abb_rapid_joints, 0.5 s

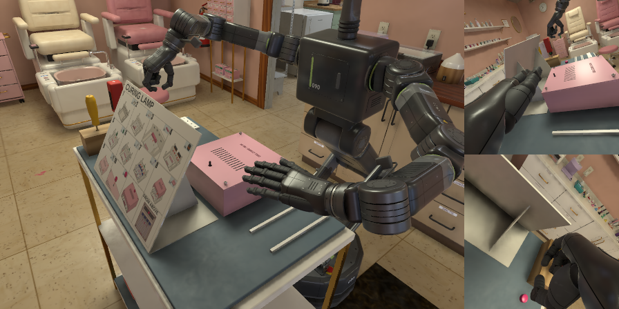R joints 113 51 -93 94 73 -75 43, 584 -278 223, 1 -9 -100, 100 0 1, 6, tips 18 31 107, 18 63 108, 7 43 74, -10 40 66, -22 39 59. L joints 79 47 -60 49 134 -88 -62, 566 294 149, -14 -50 -85, -38 82 -42, 30, tips 55 -104 74, 27 -144 97, 4 -154 102, -18 -145 98, -40 -122 85. Torso joints 240. Base. Camera 975 626 577, -52 -67 -53, -80 60 2
T_ROB_R: MoveAbsJ [112.9,51.2,-93.3,93.7,73.0,-75.1,42.8], vmax, fine, tool0;
T_ROB_R: g_MoveTo 6.5;
T_ROB_R: Set_thumb [17.6,31.3,106.9];
T_ROB_R: Set_index [17.8,62.5,108.1];
T_ROB_R: Set_middle [6.5,43.0,74.1];
T_ROB_R: Set_ring [-10.1,40.2,65.8];
T_ROB_R: Set_little [-21.5,39.4,59.3];
T_ROB_L: MoveAbsJ [79.0,47.1,-59.8,49.0,134.1,-87.9,-62.2], vmax, fine, tool0;
T_ROB_L: g_MoveTo 30.1;
T_ROB_L: Set_thumb [55.1,-103.5,74.3];
T_ROB_L: Set_index [26.7,-143.7,96.9];
T_ROB_L: Set_middle [4.4,-153.7,102.1];
T_ROB_L: Set_ring [-17.9,-144.7,97.6];
T_ROB_L: Set_little [-39.9,-122.5,85.5];
Set_torso [240.4];
Set_base [0.0,0.0,0.0];

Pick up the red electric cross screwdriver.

T_ROB_R: MoveAbsJ [112.3,46.3,-90.6,61.8,83.5,-70.2,16.3], vmax, fine, tool0;
T_ROB_R: g_MoveTo 6.8;
T_ROB_R: Set_thumb [17.6,31.4,106.9];
T_ROB_R: Set_index [17.7,62.4,108.0];
T_ROB_R: Set_middle [6.5,43.1,74.3];
T_ROB_R: Set_ring [-10.1,40.1,65.8];
T_ROB_R: Set_little [-21.3,39.0,59.1];
T_ROB_L: MoveAbsJ [78.9,47.0,-59.9,48.8,134.1,-88.0,-62.4], vmax, fine, tool0;
T_ROB_L: Set_thumb [55.2,-103.5,74.3];
T_ROB_L: Set_index [26.9,-143.0,97.2];
T_ROB_L: Set_middle [4.4,-153.8,101.9];
T_ROB_L: Set_ring [-17.9,-144.9,97.2];
T_ROB_L: Set_little [-39.6,-122.5,85.3];
Set_torso [241.5];
